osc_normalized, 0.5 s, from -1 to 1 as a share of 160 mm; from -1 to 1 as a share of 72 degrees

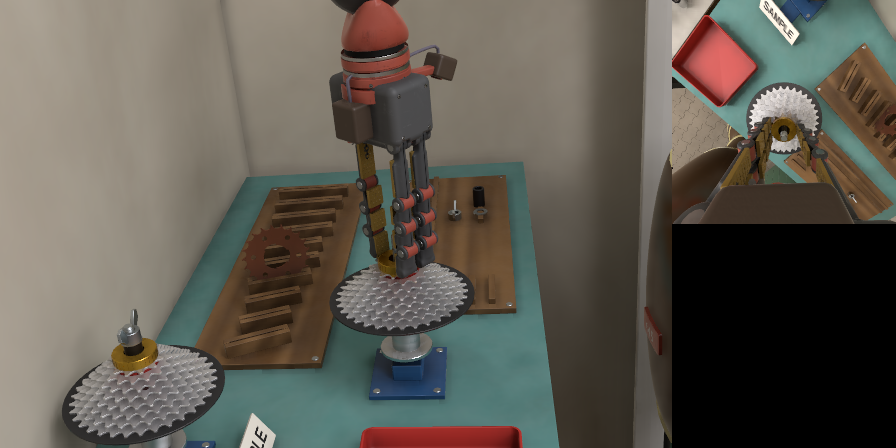R 471 42 154, -1 0 -100, 68 -73 0, 39. Base. Camera 446 867 577, 9 -90 -43, -99 -4 -12

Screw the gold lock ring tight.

[0.000, 0.000, 0.000, 0.005, -0.002, 0.355, 0.54, 0.000, 0.000, 0.000]
